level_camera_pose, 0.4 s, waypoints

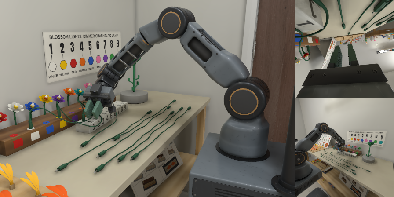R -191 273 844, -22 56 -80, 96 0 -26, 20. Base. Camera 366, 0 25 97, 100 0 0
R452568461478556420596500474020 B500500500

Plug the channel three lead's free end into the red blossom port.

R453578460474553419595499469020
